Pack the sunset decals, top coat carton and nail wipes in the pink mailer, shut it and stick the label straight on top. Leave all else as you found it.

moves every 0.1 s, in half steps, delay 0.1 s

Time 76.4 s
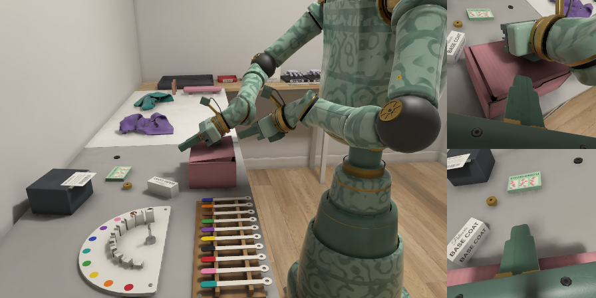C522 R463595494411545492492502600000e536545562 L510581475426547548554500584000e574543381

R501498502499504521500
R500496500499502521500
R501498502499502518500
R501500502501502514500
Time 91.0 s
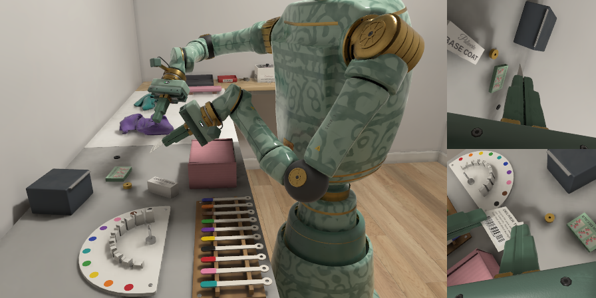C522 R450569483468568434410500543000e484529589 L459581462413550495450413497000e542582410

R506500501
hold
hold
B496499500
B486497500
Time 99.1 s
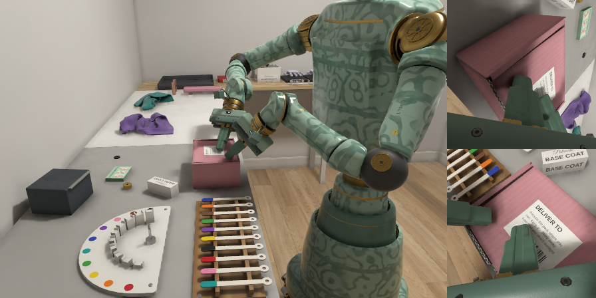C522 R494595487469567433409500542000e516548596 L501597475435573523438432540000e581576409

R475506481
R465506491
R463506498
R469506509
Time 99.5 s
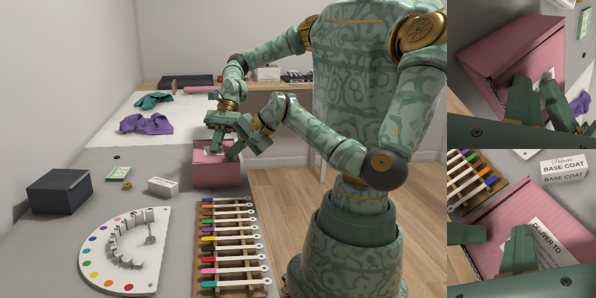C522 R487594484469567433409500542000e513547591 L501597475435573523438432540000e581576409

R477506516
R483508521503500500500
R494506518 L502512496
R500498513 L502504496
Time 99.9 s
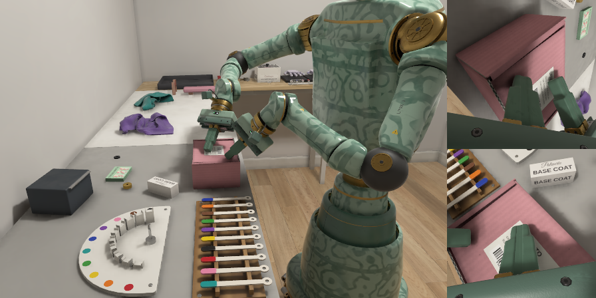C522 R484594486469567433409500542000e513545593 L501597475435573523438432540000e581576409

R501486512502500499510 L501494494496500495509
R506462521502500499500 L503474490
R509442534502500499528 L506452488499498498531
R514428550 L513434477
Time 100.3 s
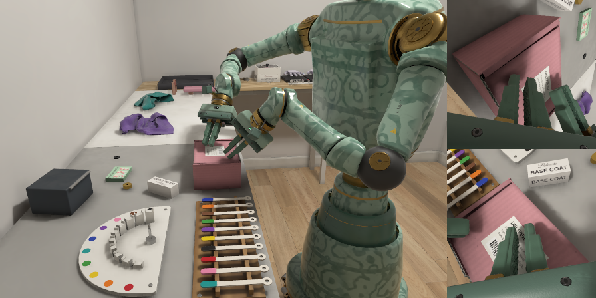C522 R485589490469568434409500542025e514542596 L501594474437574522437434540022e580575409

R518424562500500500526 L519428465500500500528
R520422568 L521428456
R518428565500500500510 L521432456499500498511
R514444550 L516446465
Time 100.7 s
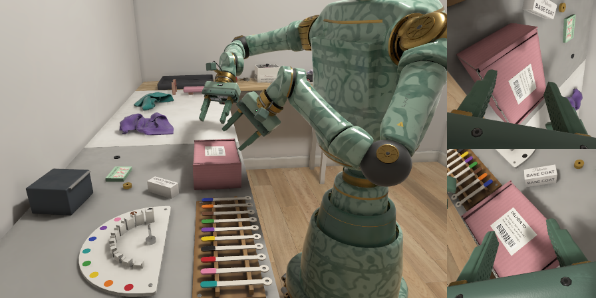C522 R489574503469568434409500542070e518532608 L505579466436574522437434540070e579570403

R510464533 L511464479
R505482516 L504482489
hold
hold
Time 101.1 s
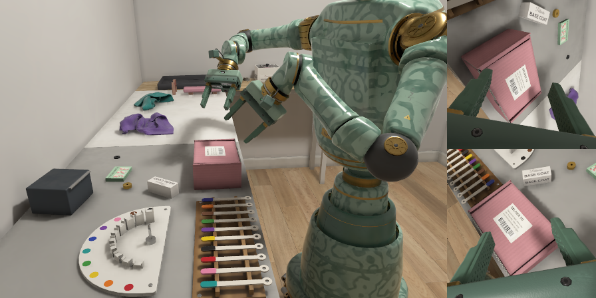C522 R490567509469568434409500542070e523526616 L507573462437574522436434540070e578564398

hold
hold
hold
L502500499
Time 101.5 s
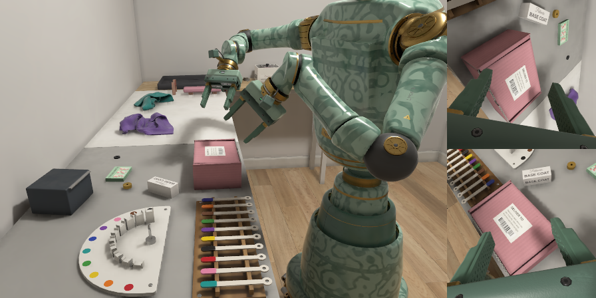C522 R490567509469568434409500542070e523526616 L507573462437575522436434540070e578564398

hold
hold
hold
hold
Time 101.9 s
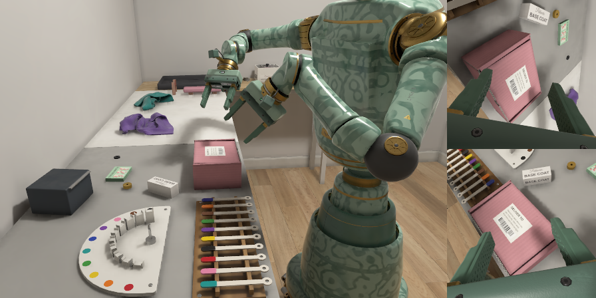C522 R490567509469568434409500542070e523526616 L507573462437575522436434540070e578564398

done
